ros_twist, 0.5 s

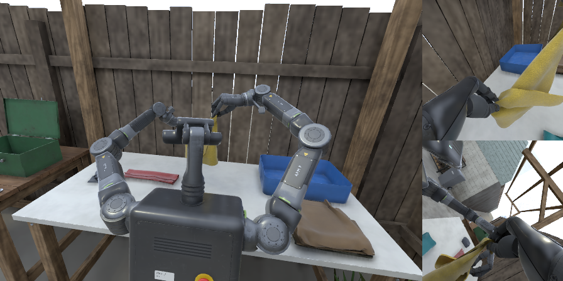R 482 -12 445, 15 65 -75, -43 72 54, 0, tips 16 44 124, 23 54 127, 2 48 124, -13 47 122, -27 49 109. L 585 136 278, -17 -38 -91, -77 63 -12, 0, tips 16 -39 126, 22 -55 127, 4 -54 127, -12 -43 120, -27 -49 109. Base. Camera -367 -99 641, 93 11 -35, 13 -99 4

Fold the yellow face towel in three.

right_twist: {linear: {x: -0.001, y: 0.001, z: 0.000}, angular: {x: 0.00, y: -0.01, z: 0.00}}
right_gripper: {position: 0.000}
right_thumb: {thumb_x: 0.000, thumb_y: 0.000, thumb_z: 0.000}
right_index: {index_x: 0.000, index_y: 0.000, index_z: 0.000}
right_middle: {middle_x: 0.000, middle_y: 0.000, middle_z: 0.000}
right_ring: {ring_x: 0.000, ring_y: 0.000, ring_z: 0.000}
right_little: {little_x: 0.000, little_y: 0.000, little_z: 0.000}
left_twist: {linear: {x: -0.001, y: -0.002, z: -0.001}, angular: {x: 0.00, y: 0.00, z: -0.01}}
left_gripper: {position: 0.000}
left_thumb: {thumb_x: 0.000, thumb_y: 0.000, thumb_z: 0.000}
left_index: {index_x: 0.000, index_y: 0.000, index_z: 0.000}
left_middle: {middle_x: 0.000, middle_y: 0.000, middle_z: 0.000}
left_ring: {ring_x: 0.000, ring_y: 0.000, ring_z: 0.000}
left_little: {little_x: 0.000, little_y: 0.000, little_z: 0.000}
cmd_vel: {linear: {x: 0.000, y: 0.000}, angular: {z: 0.000}}
